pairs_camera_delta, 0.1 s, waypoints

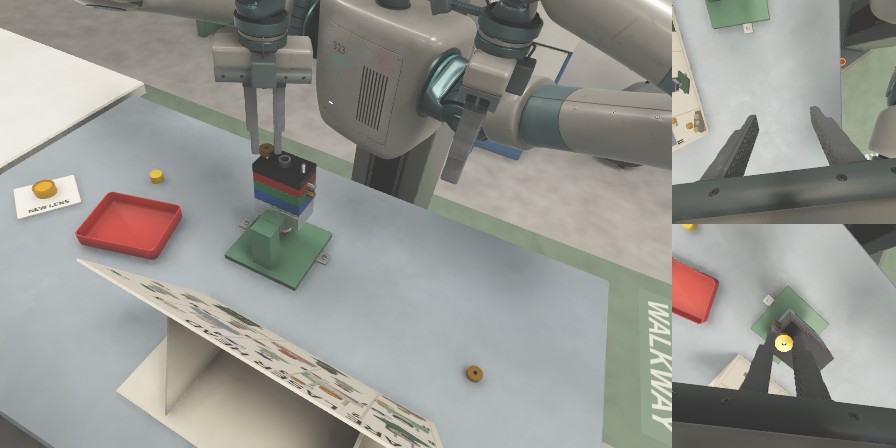R -111 -127 685, -9 68 73, 99 -3 15, 24. L 179 -96 628, -9 68 73, 44 -63 64, 72. Camera 1495, 9 -68 -73

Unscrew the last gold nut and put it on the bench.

R: position x=+0 y=-2 z=-1 rotation rx=+0.7 ry=-4.7 rz=-4.8 grip=-23 | L: position x=+0 y=+0 z=+0
